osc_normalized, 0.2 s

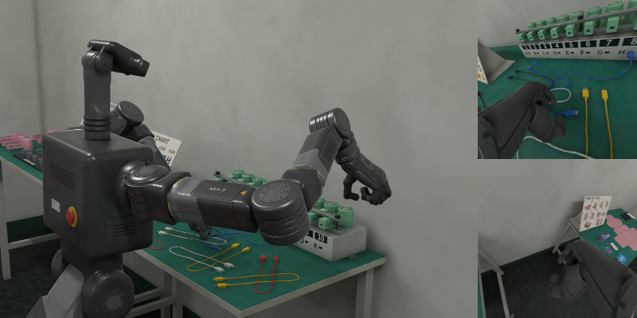R 471 -433 323, 14 26 -96, 65 -76 -10, 14, tips 17 27 106, 17 67 108, 6 44 75, -10 40 66, -22 39 60. L 464 194 37, 23 -25 -94, -74 -68 0, 11, tips 17 -28 107, 17 -66 108, 6 -43 74, -10 -40 66, -21 -39 59. Base. Camera -611 -1337 776, 60 76 -25, 79 -61 1

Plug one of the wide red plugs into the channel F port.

[0.000, 0.002, 0.001, 0.000, 0.000, 0.000, 0.71, 0.000, 0.000, 0.000, 0.000, 0.000, 0.000, 0.000, 0.000, 0.000, 0.000, 0.000, 0.000, 0.000, 0.000, 0.000, 0.002, 0.002, 0.022, 0.000, 0.000, 0.000, 0.78, 0.000, 0.000, 0.000, 0.000, 0.000, 0.000, 0.000, 0.000, 0.000, 0.000, 0.000, 0.000, 0.000, 0.000, 0.000, 0.000, 0.000, 0.000]
